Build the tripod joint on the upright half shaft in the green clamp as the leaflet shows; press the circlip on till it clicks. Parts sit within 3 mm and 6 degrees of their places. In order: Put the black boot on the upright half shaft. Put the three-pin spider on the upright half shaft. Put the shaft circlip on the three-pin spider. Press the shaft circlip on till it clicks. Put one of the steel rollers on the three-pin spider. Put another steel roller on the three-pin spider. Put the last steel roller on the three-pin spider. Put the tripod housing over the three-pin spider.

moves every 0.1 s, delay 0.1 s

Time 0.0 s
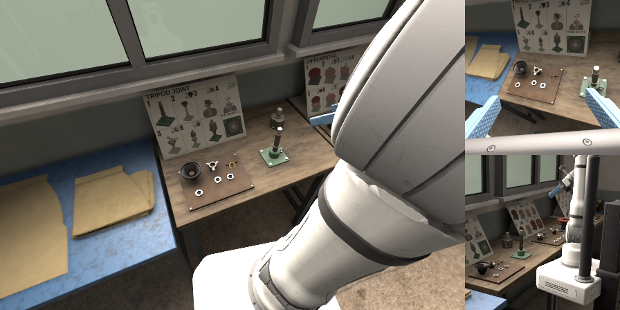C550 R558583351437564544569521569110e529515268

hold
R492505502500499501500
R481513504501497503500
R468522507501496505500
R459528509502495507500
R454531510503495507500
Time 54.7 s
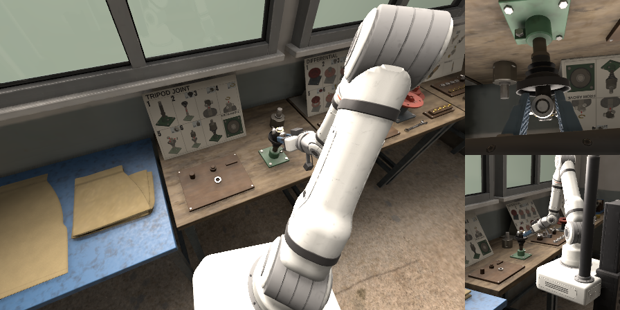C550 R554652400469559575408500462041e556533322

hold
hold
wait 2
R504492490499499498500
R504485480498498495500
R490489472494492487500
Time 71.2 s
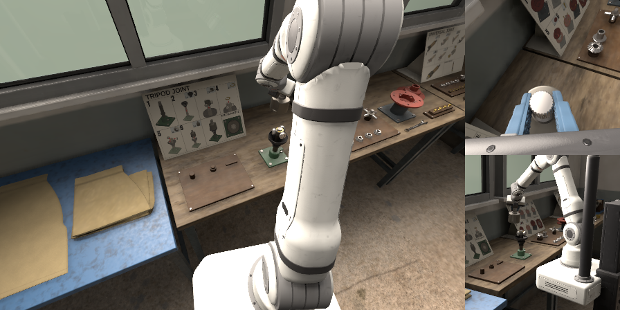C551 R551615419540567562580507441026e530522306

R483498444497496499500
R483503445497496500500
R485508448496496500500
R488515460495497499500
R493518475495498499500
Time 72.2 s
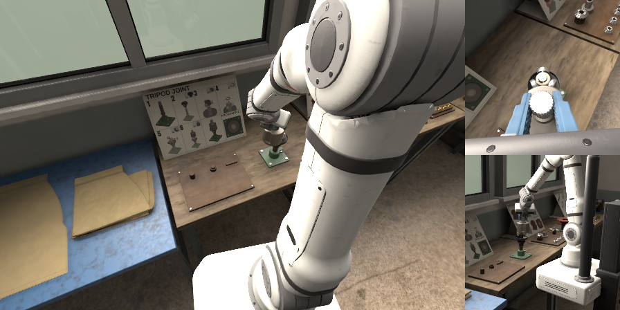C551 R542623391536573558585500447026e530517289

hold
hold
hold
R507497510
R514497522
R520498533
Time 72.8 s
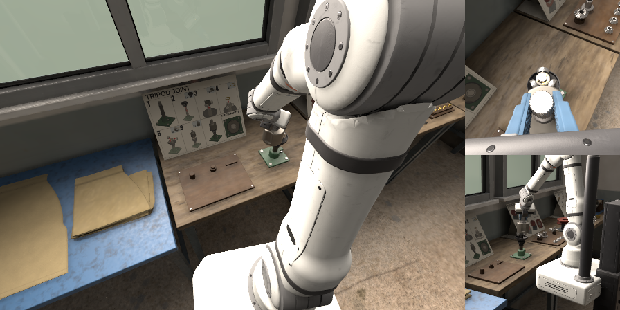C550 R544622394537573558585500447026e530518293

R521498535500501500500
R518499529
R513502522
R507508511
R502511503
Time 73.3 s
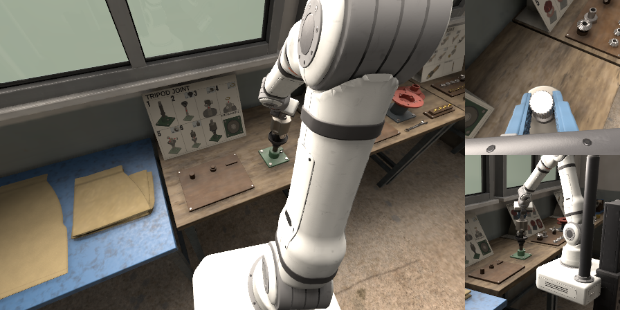C551 R553625408537573557584500446026e532521305

R499514498
R499515497
R499517498500501500500
R500517498
R500515498
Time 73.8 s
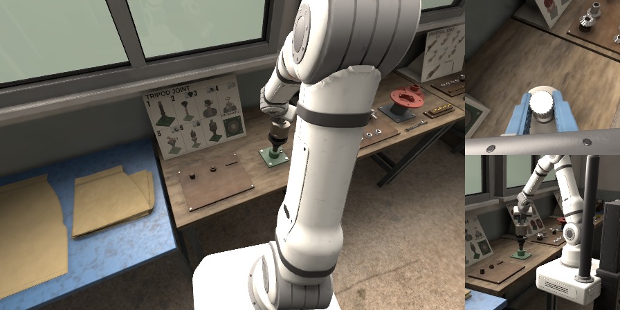C551 R553634409537573557584500445026e532524311

R499510498
R499504498
hold
hold
R500501499500500500520
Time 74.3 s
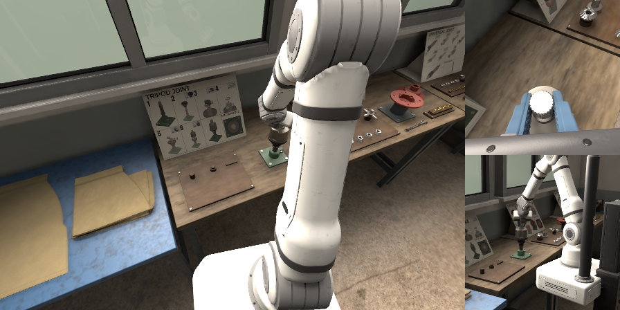C551 R553638409538573557584500445026e531525314

hold
hold
hold
hold
hold
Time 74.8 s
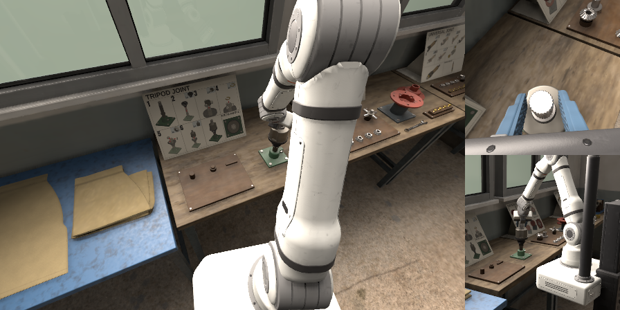C550 R553638409538573557584500445046e531525314

R500499499500500500540
R498491496500500500540
R494482491500500500540
R490472484500500500540
R486468478500500500537
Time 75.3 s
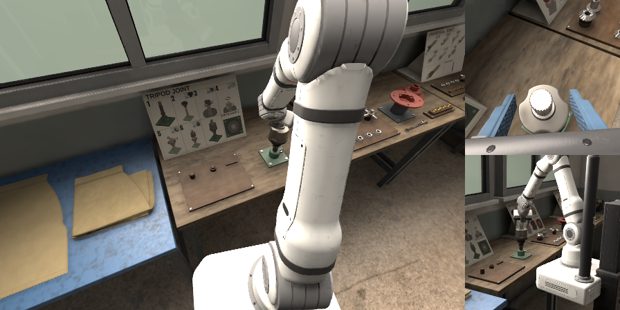C551 R551632406538573557584500445082e531522307

R484468474
R483471473
R486478477
R490484484
R495492492
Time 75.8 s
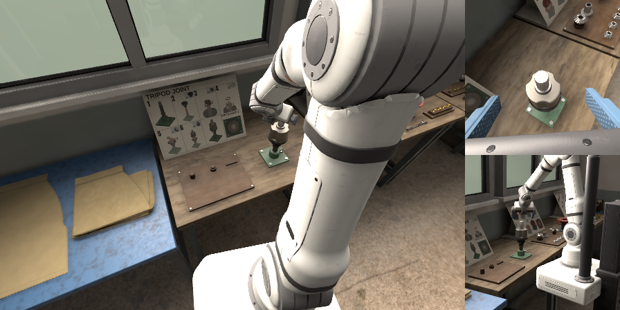C550 R544620395538573557584500445110e530517289

R498497497
hold
hold
hold
hold
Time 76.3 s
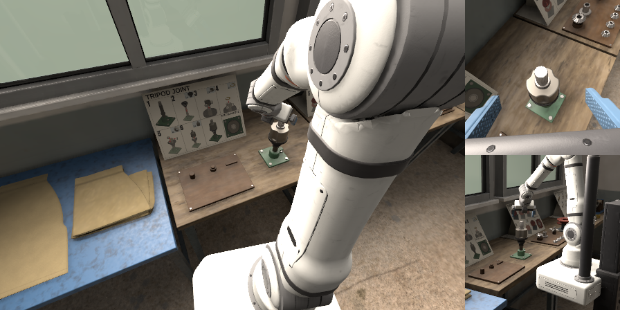C550 R543618393538573557584500445110e530517288

hold
hold
hold
hold
hold
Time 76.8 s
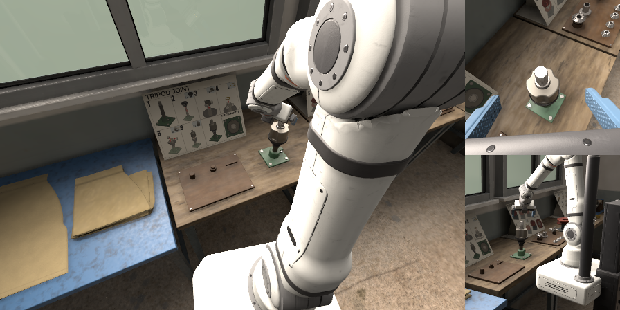C550 R543618393538573557584500445110e530517288

done
